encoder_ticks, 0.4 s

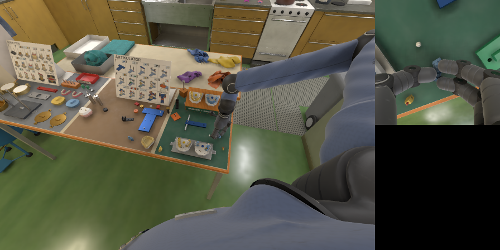R joints 91 62 -120 121 -63 -15 -153, 554 -389 20, 0 1 -100, 46 -89 -1, 1, tips 0 -13 159, 15 10 160, -15 10 160. Torso joints 802. Base. Head -20 52. Camera 126 -34 790, 58 -21 -79, -34 -94 0
3078,2758,680,3421,1326,1883,308,1,0,-13,159,15,10,160,-15,10,160,802,0,0,2048,1820,2639

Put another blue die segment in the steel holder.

3083,2762,684,3428,1317,1887,330,0,0,-10,157,15,7,158,-15,6,158,802,0,0,2048,1821,2639
